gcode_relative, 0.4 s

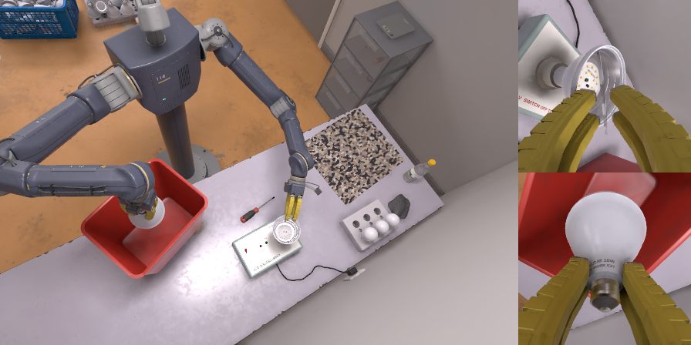R 458 -400 477, -3 -12 -99, 81 57 -9, 30. L 787 34 242, 53 -64 -56, 36 -43 83, 14. Camera 823 -402 1473, -20 35 -91, 68 72 13

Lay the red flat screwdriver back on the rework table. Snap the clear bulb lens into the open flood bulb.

T1 G91 G1 X0.0 Y0.0 Z0.0 A0.0 B0.0 C0.0 S21.5
T2 G91 G1 X-12.5 Y13.8 Z-4.5 A0.0 B0.0 C0.0 S54.3
